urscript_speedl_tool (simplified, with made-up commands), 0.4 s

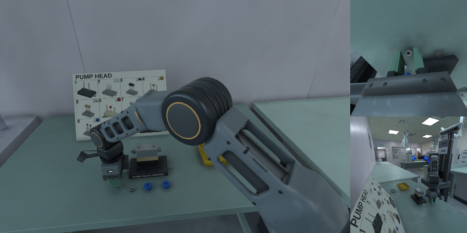R -206 515 484, -1 100 0, -10 0 99, 24. Base. Camera 544, -1 49 87, 100 2 0

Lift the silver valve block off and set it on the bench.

speedl(in_tool([-0.055, 0.038, -0.179, 0.00, 0.00, 0.00]), a=5)
rq_move(134)
set_base([0.000, 0.000, 0.000])
